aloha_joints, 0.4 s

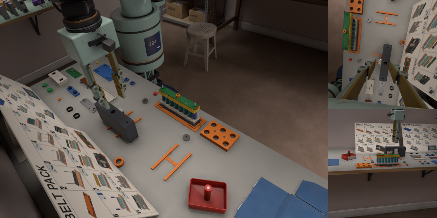R joints 47 35 106 2 39 -49, 536 -539 161, 1 2 -100, 0 -100 -2, 54. Torso joints 144. Base. Camera 1051 -761 606, -54 46 -71, 71 70 -9
[0.825, 0.614, 1.848, 0.030, 0.688, -0.851, 0.31, 0.144, 0.000, 0.000, 0.000]

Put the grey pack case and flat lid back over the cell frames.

[0.838, 0.632, 1.849, 0.002, 0.662, -0.842, 0.31, 0.144, 0.000, 0.000, 0.000]
